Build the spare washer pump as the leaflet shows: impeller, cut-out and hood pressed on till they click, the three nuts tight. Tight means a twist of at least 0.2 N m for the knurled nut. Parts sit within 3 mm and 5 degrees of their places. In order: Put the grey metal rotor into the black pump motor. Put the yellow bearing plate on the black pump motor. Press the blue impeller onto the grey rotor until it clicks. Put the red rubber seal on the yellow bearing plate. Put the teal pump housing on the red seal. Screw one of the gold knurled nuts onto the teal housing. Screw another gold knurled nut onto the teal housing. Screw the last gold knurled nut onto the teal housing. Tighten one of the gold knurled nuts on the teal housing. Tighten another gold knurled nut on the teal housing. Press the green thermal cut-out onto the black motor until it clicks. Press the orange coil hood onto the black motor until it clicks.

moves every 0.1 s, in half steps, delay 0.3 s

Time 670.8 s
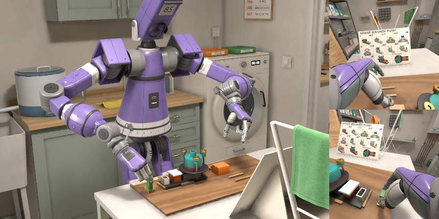C514 R482647597541588523548500412010t515529624i515563626m506544574r490541566e389578641 L566622633466588467430500572045t515494625i515412626m506456574r490460566e593588737

R500484500t501512497i502490497m500500497r500500497
R502466501m500500497r500500497
R505444504m500500497
R512430507i501489497m500500497r500500497
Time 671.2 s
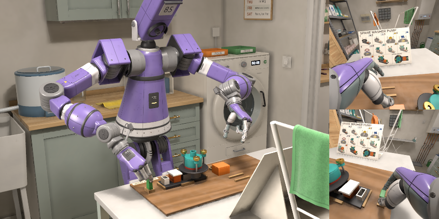C514 R482646597541588523548500412009t515529624i515562625m507544572r490541564e389578641 L566622633466588467430500572045t515494625i515412626m506456574r490460566e593588737

R522424515
R534444524m500500497r500501497
R542474531
R548504533m500500497r500501498
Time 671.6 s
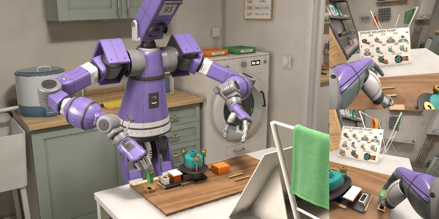C514 R483636598541588522548500412008t515530624i516562625m507544568r490541560e387574642 L566622633466588467430500572045t515494625i515412626m506456574r490460566e593588737

R545530530
R534538524m500501497r500501499
R522530517
R511516509
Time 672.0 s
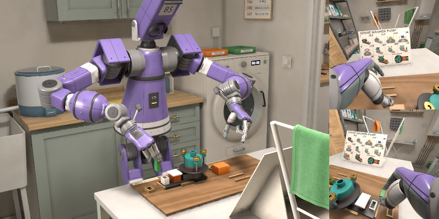C514 R491630603541588522548500412008t515530624i515562625m507544565r490542557e389575640 L566622633466588467430500572045t515494625i515412626m506456574r490460566e593588737

hold
R502502501
R500500500
hold
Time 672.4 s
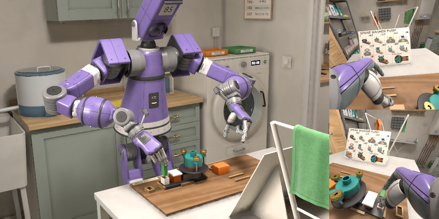C514 R496635607541588523548500412009t515530624i515562625m507545562r490543556e393581639 L566622633466588467430500572045t515494625i515412626m506456574r490460566e593588737

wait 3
R500502500502500501500
R500504500504502501500
R500508497506502499500
R500510497506504499500
R500512500
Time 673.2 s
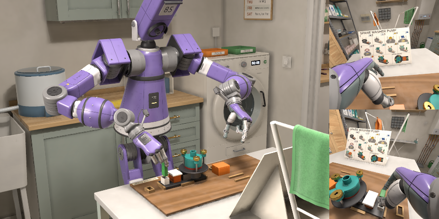C514 R496636607541588523548501412009t515530624i515562625m507545562r490543556e393581639 L566622633466588467430500572045t515494625i515412626m506456574r490460566e593588737

R500512500
R500514500
R500514500
R500512500e504500495
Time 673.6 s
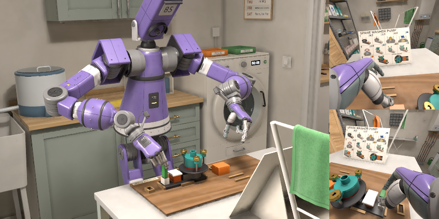C514 R496638607542587525546503411009t515530624i515562625m507545562r490543556e394582639 L566622633466588467430500572045t515494625i515412626m506456574r490460566e593588737

R500512500 Le504494498
R500512500
R499512502
hold
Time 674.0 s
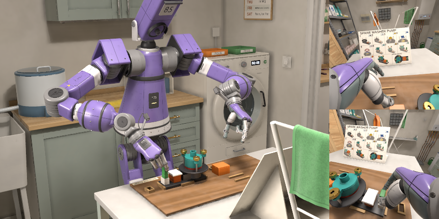C514 R497640607542587525546503411009t516530624i515562625m507545562r490543556e394582639 L566622633466588467430500572045t515494625i515412626m506456574r490460566e593588737

L498500499
hold
hold
hold
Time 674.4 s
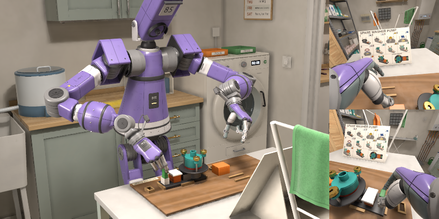C514 R496642607542587525546503411009t516530624i515562625m507545562r490543556e394583639 L566622633466588467430500572045t515494625i515412626m506456574r490460566e594588737

Rt502521493i504479492m500499502
Rt504535484i507466483r500500501
R500504500t505542478i508460476
R500508500i508460476m500500499r499500500
R500512500i508459475
R499516502i509459475m500501499
R497522500r500501499
